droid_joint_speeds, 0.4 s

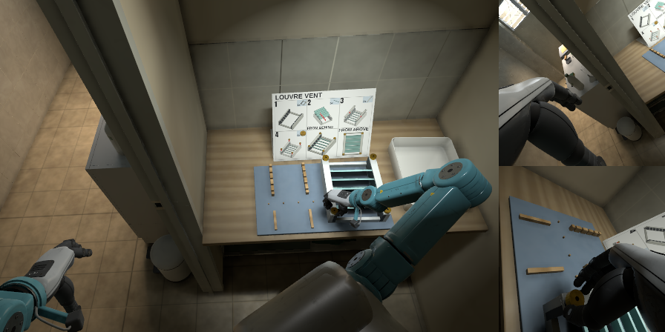R joints 26 117 -74 126 -20 -12 118, 290 -489 95, 1 0 -100, 100 -3 1, 28, tips 15 25 124, 21 68 125, 4 67 124. L joints 124 37 -48 80 95 -114 17, 434 218 599, 0 -1 -100, -82 57 0, 96, tips 15 12 123, 21 -106 124, 4 -106 125. Torso joints 317. Base. Camera 73 108 1216, 43 -38 -82, -71 -70 -4

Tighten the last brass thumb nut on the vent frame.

[0.58, -0.10, -0.30, -0.30, -0.39, 0.78, -0.30, 0.86, 0.003, 0.030, -0.005, 0.000, -0.015, -0.004, 0.000, -0.010, -0.001, 0.00, 0.01, 0.00, 0.00, 0.00, 0.00, -0.01, 0.00, 0.000, 0.000, 0.000, 0.000, 0.000, 0.000, 0.000, 0.000, 0.000, 0.000, 0.000, 0.000, 0.000]
